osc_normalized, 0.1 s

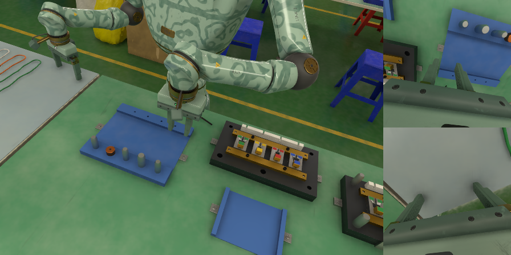R 359 -310 14, 0 0 -100, 0 -100 0, 110. L 393 256 123, -1 0 -100, 28 -96 0, 36. Base. Camera 794 529 644, -59 -35 -73, -60 80 11

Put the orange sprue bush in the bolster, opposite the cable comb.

[0.000, 0.000, 0.000, 0.000, 0.000, 0.000, -1.00, 0.122, -0.132, -0.004, 0.000, 0.000, 0.000, 0.35, 0.000, 0.000, 0.000]
